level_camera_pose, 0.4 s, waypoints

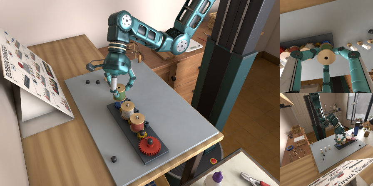R -73 497 586, 0 100 1, 18 -1 98, 39, tips 0 -28 151, 24 14 152, -24 14 152. Base. Camera 1537, 1 66 75, 100 -1 0
R482624397500600501518499598039t500500500i500500500m500500500 B500500500

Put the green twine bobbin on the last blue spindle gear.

R482633397500600501518499598024t500506498i490495496m509495496
